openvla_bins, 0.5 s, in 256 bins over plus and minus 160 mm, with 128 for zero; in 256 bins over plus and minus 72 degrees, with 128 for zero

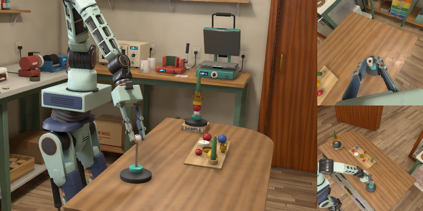R -78 106 1516, 26 93 -26, -86 9 -51, 28. Base. Camera 624, 4 -97 -24

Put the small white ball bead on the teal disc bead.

125 185 142 128 128 128 0 128 128 128
